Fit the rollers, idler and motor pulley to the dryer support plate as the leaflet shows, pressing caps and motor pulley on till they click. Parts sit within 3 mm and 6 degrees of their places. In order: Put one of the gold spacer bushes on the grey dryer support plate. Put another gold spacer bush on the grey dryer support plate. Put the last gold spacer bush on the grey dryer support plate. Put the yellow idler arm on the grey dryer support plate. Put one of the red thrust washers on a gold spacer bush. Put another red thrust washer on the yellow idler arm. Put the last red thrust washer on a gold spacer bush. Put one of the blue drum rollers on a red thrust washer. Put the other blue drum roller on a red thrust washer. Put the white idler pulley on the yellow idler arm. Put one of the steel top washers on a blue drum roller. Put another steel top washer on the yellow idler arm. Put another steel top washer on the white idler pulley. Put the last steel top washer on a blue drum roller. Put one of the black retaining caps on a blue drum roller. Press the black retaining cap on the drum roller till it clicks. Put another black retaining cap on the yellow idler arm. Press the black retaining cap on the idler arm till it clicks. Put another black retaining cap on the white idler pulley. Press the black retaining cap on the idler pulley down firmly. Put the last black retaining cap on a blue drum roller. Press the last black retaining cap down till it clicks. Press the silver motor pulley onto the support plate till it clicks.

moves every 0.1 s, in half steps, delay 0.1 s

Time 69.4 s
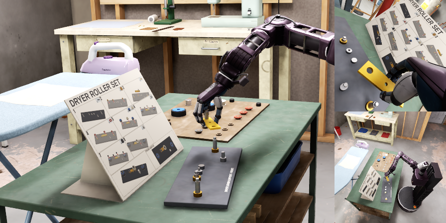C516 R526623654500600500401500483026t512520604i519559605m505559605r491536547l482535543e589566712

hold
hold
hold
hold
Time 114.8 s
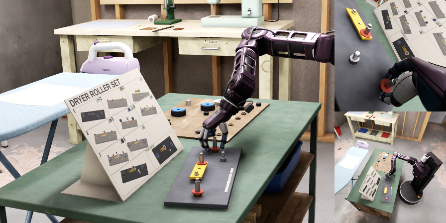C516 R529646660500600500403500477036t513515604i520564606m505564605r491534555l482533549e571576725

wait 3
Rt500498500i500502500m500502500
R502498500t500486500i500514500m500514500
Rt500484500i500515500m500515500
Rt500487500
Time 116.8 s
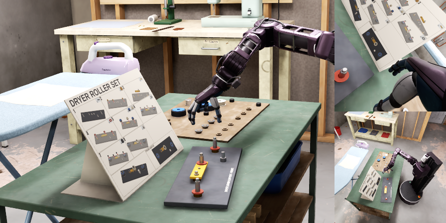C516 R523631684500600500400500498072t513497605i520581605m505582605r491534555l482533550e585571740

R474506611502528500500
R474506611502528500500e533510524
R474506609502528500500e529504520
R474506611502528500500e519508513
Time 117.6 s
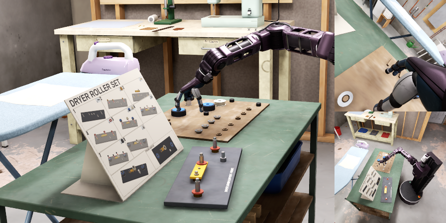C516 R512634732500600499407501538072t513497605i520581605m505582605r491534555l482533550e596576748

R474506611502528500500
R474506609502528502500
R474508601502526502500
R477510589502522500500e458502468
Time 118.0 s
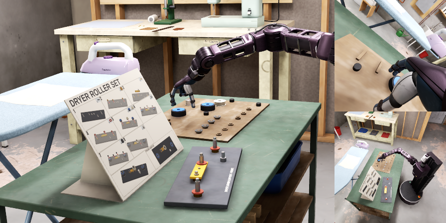C516 R507636756500600499417501556072t513497605i520581605m505582605r491534555l482533550e593577746

R482516567502518500500e460508468
R487518545502512502500
R495516522502506502500
hold
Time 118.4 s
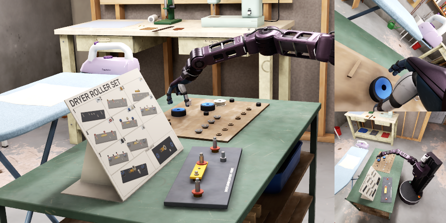C516 R503639771500600499425501566072t513497605i520581605m505582605r491534555l482533550e585579741

R500498498
hold
hold
R504518498
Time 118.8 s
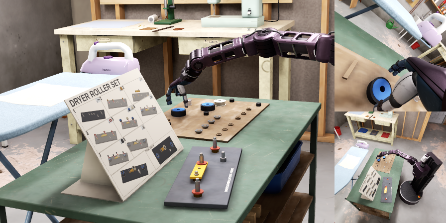C516 R503640772500600500426500567072t513497605i520581605m505582605r491534555l482533550e584580740

R506534500
R506532500
R504520498
R502508498
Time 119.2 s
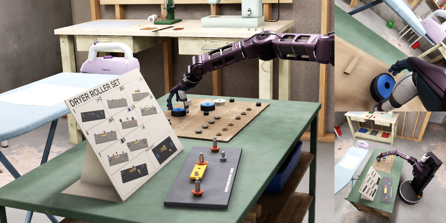C516 R503646773500600500426500567072t513497605i520581605m505582605r491534555l482533550e584582740

R502502498
hold
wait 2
Rt500504500i500494500m500495500
R504496498
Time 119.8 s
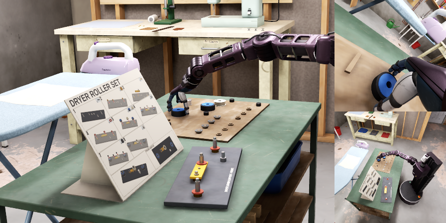C516 R503647773500600500426500567072t513497605i520581605m505582605r491534555l482533550e584583739

Rt500504500i500494500
Rt500504500i500494500m500495500
Rt500504500i500494500m500495500
Rt500504500i500494500m500495500
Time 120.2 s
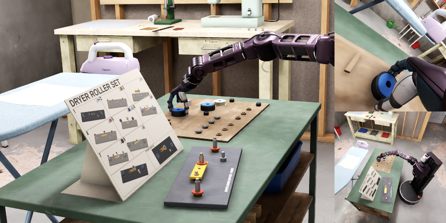C516 R504646773500600500426500567061t513501605i520574605m505576605r491534555l482533550e584582740

Rt500504500i500495500m500495500
Rt500499500i500499500m500495500
Rm500495500
Rt500501500m500499500
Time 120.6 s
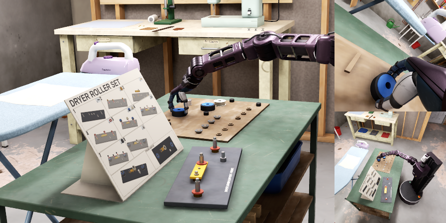C516 R504646773500600500426500567054t513504605i520570605m505570606r491534555l482533550e584582740

Rt500509500i500496500m500498499r500500499
Rt501517500i499493500m500495499r500500498l501500498
Rt501520498i499491499m500492498
Ri499491499r500500497
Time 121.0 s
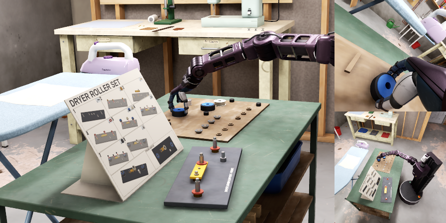C516 R504646773500600500426500567053t513504605i520569605m505569605r491534555l482533550e584582740

R502486496i499489499m500490498l501500498
R502468492500498500500r500500498
R507452474500494500500t501518499r500500498l500500498
R515444449500488500500m500491498r500500498l500500498
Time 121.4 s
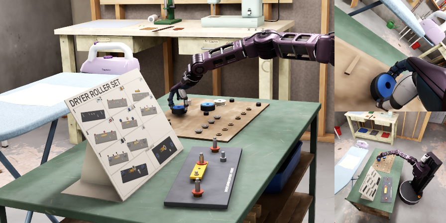C516 R504643772500600500425500566051t513505604i520569605m505569605r492533552l483533546e585581740

R520448425500482500500
R523460405500478500500r500501498l500501498
R526472391500474498500e533488520
R526480387500472498500e523490513
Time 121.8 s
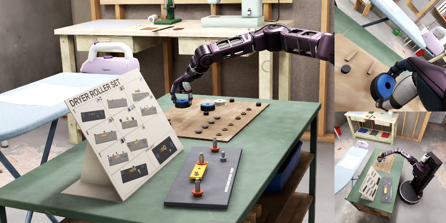C516 R507633755499600500417499556051t513505605i520568605m505568605r492534549l482533544e593576747

R527484385498472498500t501520498r500501498l500501499e516494509
R528486387498472498500e508498504
R528484387498472500500e500496500
R526484387500472500500e494492496
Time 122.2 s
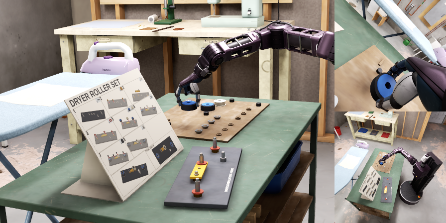C516 R513630732500600500407500538051t513505605i520568605m505568605r492535547l482534543e597575749

R527484385500472498500e486490491
R527484385498472498500e481488487
R527484385498472498500e475486483
R529484385498472498500e469480476
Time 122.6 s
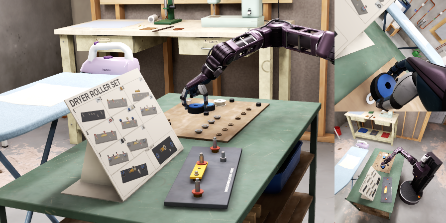C516 R518626709500600500402499519051t513505605i520568605m505568605r492535547l482535543e594573747

R528486387500472500500
R526486387500474500500
R526490387498474498500
R526492387498472498500e456478455
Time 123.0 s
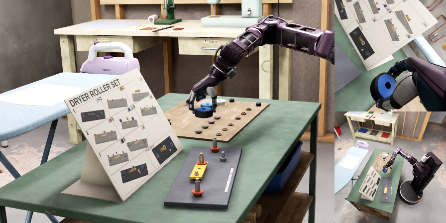C516 R523623686500600501400500500051t513505605i520568605m505568605r492535547l482535543e587569741

R526496395500474500500e458482456
R523500405500476500500e461484454
R518510425498482500500e468492460
R513518451498488500500
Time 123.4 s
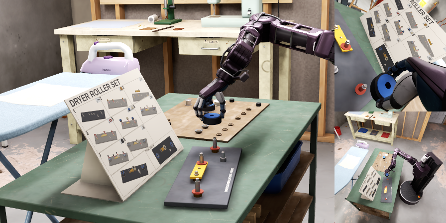C516 R528623665500600500402500482051t513505605i520568605m505568605r492535547l482535543e578565731

R508518472500492500500
R505512488
hold
hold
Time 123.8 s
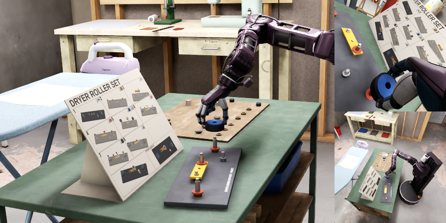C516 R529627660500600500403500477051t513505605i520568605m505568605r492535547l482535543e574565727

hold
R500514500
R500526502
R500526500
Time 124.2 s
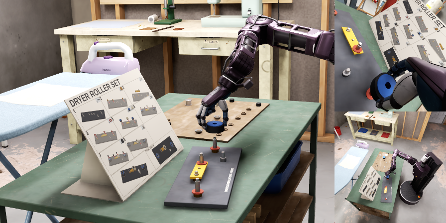C516 R529629660500600500403500477051t513505605i520568605m505568605r492535547l482535543e574566727

R500516500
R502512498
R502512498
R502514498
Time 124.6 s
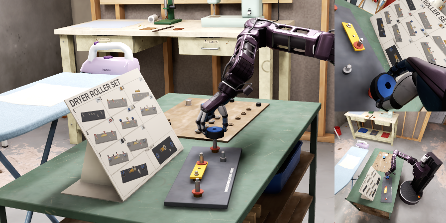C516 R529633660500600500403500477051t513505605i520568605m505568605r492535547l482535543e573569727

R502516498
R502518498
R502522498
R502524500
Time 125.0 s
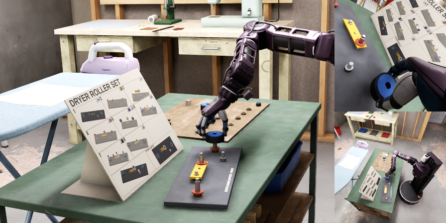C516 R529636660500600500403500477051t513505605i520568605m505568605r492535547l482535543e573571726

R502522500
R502518498
R502512498
hold
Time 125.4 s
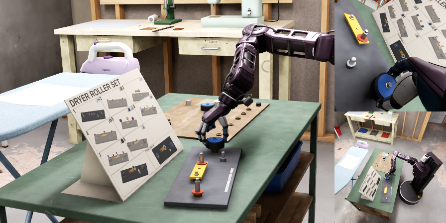C516 R529641660500600500403500477051t512505605i520568605m505568605r492535547l482535543e572573726

hold
hold
Rt500510500i500495500m500496500r500501500
Rt500499500i500499500m500499500r500500499
Rt500498500i500502500m500502500r500499500
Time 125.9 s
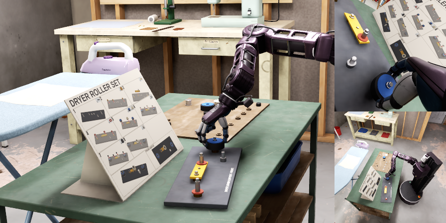C516 R529641660500600500403500477051t512505605i520568605m505568605r492535547l482535543e572574726

Rt500496500i500504500m500504500r500499500
Rt500491500i500513500m500513500r500500501l500500501
Rt500491500r500500503l501498502
R500500498t500496500i500508500m500508500r500499506l500499504
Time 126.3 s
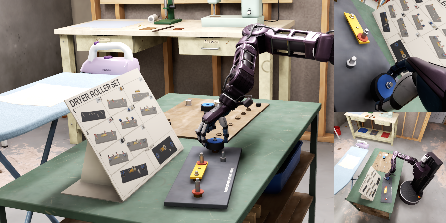C516 R529641660500600500403500477061t512500605i520574606m505574606r492534547l482535543e572574726

Rt500501500l500499503
R500488500
R500468504r500500502l500500503e508476506
R495452522500494500500r500500502
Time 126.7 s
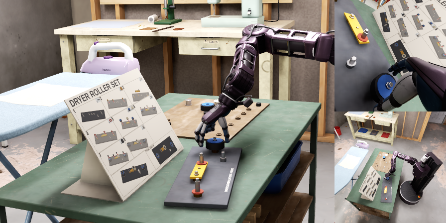C516 R528641660500600500403500477073t512496605i520582606m505582606r492533553l482533547e572573726

R487448547500488500500
R478458575500484500500
R473480595500482500500l501500501
R472496607500480500500
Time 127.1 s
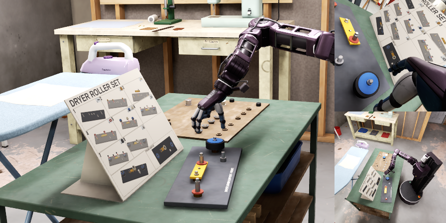C516 R526631669500600500405500470073t512497605i520582606m505582606r492533555l482533549e579569734

R476502611500482500500
R478502613500484502500
R484502611502488502500
R488504613502490500500
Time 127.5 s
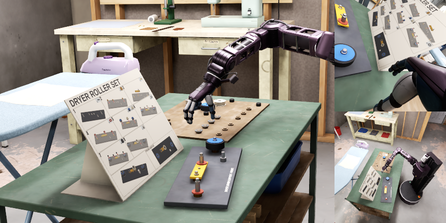C516 R520631693500600499409500458073t512497605i520582606m505582606r492533555l482533550e591573745

R492506614
R496506612502496500500
R500506612
R503506614502502500500
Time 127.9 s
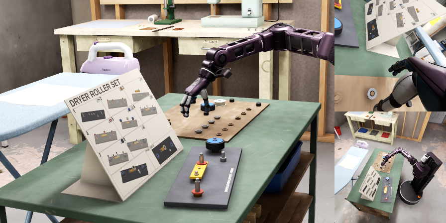C516 R518633717500600500411500454073t512497605i520582606m505582606r492533555l482533550e600577751

R507504615500506500500
R512504613500508500500
R518506613502510500500
R520504611502512502500
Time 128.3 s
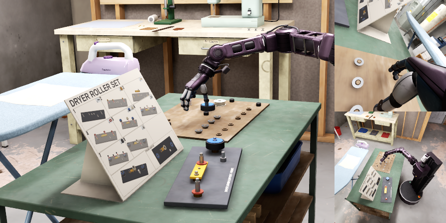C516 R520634741501600499410500457073t512497605i520582606m505582606r492533555l482533550e605580753

R526506612502516500500
R528504610502520500500
R532506608502522500500
R534508602502524500500
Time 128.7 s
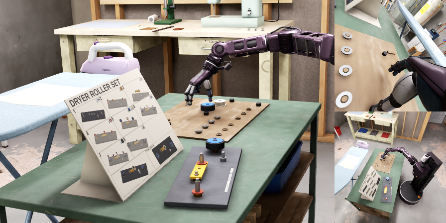C516 R525635765500600500406500467073t512497605i520582606m505582606r492533555l482533550e608581754

R533510590502524500500
R528514570500520500500
R519518545500514500500
R511516525502508500500
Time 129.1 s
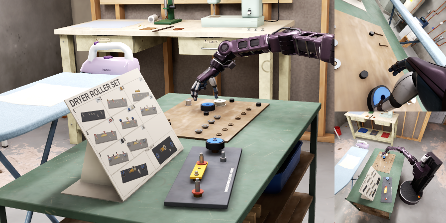C516 R531638784500600499402500483073t512497605i520582606m505582606r492533555l482533550e608582754

R506508508
hold
hold
hold
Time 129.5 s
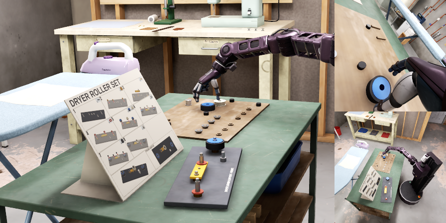C516 R533640788500600500401500486073t512497605i520582606m505582606r492533555l482533550e607583754

hold
hold
R500498496
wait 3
R502516496
R502532496
R500532496
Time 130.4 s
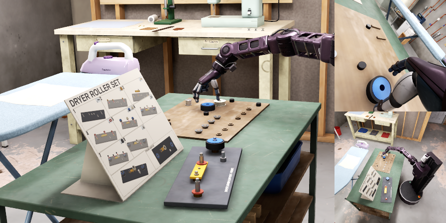C516 R533641788500600500401500486073t512497605i520582606m505582606r492533555l482533550e607583754

R500522498
R502510498
hold
hold
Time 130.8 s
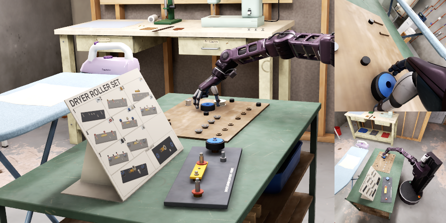C516 R532647788500600500401500486073t512497605i520582606m505582606r492533555l482533550e605584753

Rt500504500i500496500m500496500
R502496496
Rt500504500m500496500
Rt500503500i500497500m500495500
Rt500504500i500497500
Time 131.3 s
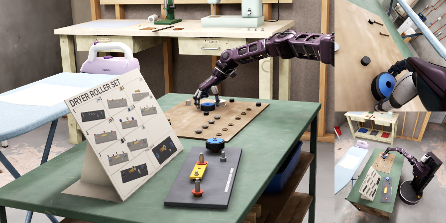C516 R533646788500600500401500486065t512501605i520578606m505578606r492533555l482533550e605584753

Ri500497500m500495500
Rt500503500i500497500m500495500
Rt500503500i500497500m500495500
Rt500503500i500497500m500495500
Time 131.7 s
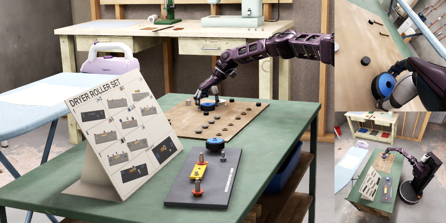C516 R533646788500600500401500486057t513504605i520575606m505573606r492533555l482533550e605584753

Rt500504500i500497500m500500499
Rt500499500i500497500
Ri500496500
Rt500502500i500500499m500498500
Rt501511500i500498500m500495500r500501499l500500499
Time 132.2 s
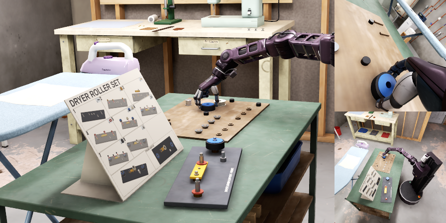C516 R533646788500600500401500486054t512504605i520571606m505572605r492533555l482533550e605584753

Rt501519499i499495500m500492499r500500497l500500498
Rt501519498i499492500m500491499
R500494496t501518498i499490499m500490498l500500498
R498478492m500489498r500500498l501500498
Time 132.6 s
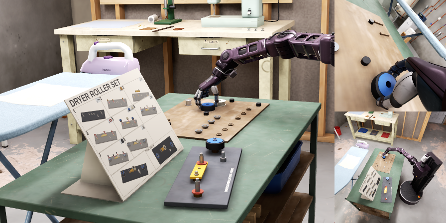C516 R533646788500600500401500486051t513508605i520571606m505571605r492534553l482533548e605584753

R497460486500498500500r500500498
R488446463500492500500t500518498r500500498l500500498
R475444439500486500500
R467456416500482500500r500500498l500500498
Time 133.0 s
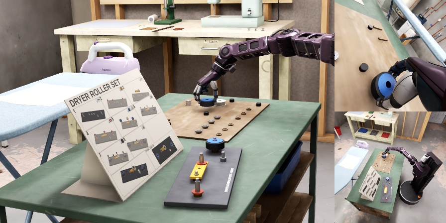C516 R531640784500600500401500484050t513507605i520570605m505570605r492533551l483533546e608582754

R464470402500482498500
R464478392500480498500
R466482388500480500500r500501499l500501499
R472484388498482502500
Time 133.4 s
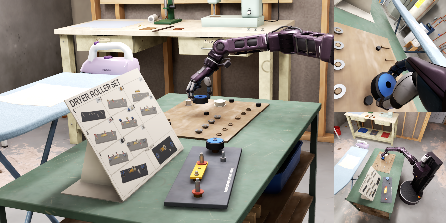C516 R524633765501600501404501471050t513507605i520570605m505570605r492533549l482533544e608581754

R474484388498482500500
R476486388500482500500
R478486389500484500500r499501499l500501499
R480484387498486500500
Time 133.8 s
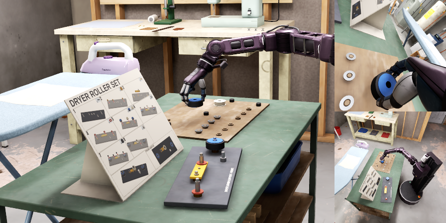C516 R518630742500600501409500458050t513507605i520570605m505570605r492534548l482534544e604580752

R483484385498488500500
R487484385500488500500
R488484387500488500500
R490484387500490500500r500501499e458472470
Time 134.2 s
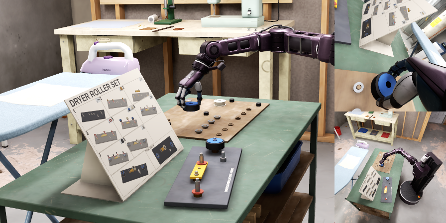C516 R513627719500600500413500450050t513507605i520570605m505570605r491535547l482535543e596579749

R490486387500490500500e454468465
R493484385500492502500e454476463
R495488384498492500500e450486457
R495490386498494500500e451484453
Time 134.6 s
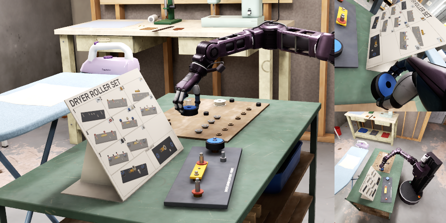C516 R511624695500600501417501444050t513507605i520570605m505570605r491536547l482535543e587574742

R495492386500496502500e451480447
R499494386500496502500
R501496386
R501498386500498500500
